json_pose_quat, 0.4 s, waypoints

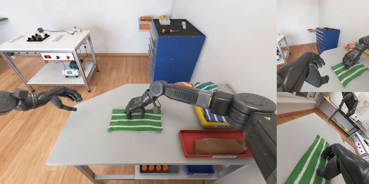R 493 17 25, 0 2 -100, 0 100 2, 40, tips 15 19 124, 21 74 125, 4 74 125, -13 75 122, -28 77 109. L 459 273 170, 4 -65 -76, -98 13 -17, 36, tips 15 -22 124, 21 -72 125, 4 -73 125, -13 -73 121, -28 -74 109. Base. Head 0 40. Camera 103 2 573, 73 0 -68, 0 -100 0
{"right": {"position": [0.493, 0.017, 0.025], "rotation": [0.002, -0.001, -1.000, -0.009], "gripper": 0.040, "thumb": [0.015, 0.019, 0.124], "index": [0.021, 0.074, 0.125], "middle": [0.004, 0.074, 0.125], "ring": [-0.013, 0.075, 0.122], "little": [-0.028, 0.077, 0.109]}, "left": {"position": [0.459, 0.273, 0.170], "rotation": [0.205, 0.595, -0.724, 0.283], "gripper": 0.036, "thumb": [0.015, -0.022, 0.124], "index": [0.021, -0.072, 0.125], "middle": [0.004, -0.073, 0.125], "ring": [-0.013, -0.073, 0.121], "little": [-0.028, -0.074, 0.109]}, "base": [0.000, 0.000, 0.000], "head": [0.001, 0.697]}

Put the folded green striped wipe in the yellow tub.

{"right": {"position": [0.491, 0.017, 0.013]}, "left": {"position": [0.459, 0.274, 0.171], "middle": [0.004, -0.072, 0.125]}, "base": [-0.001, 0.000, 0.000], "head": [0.001, 0.706]}
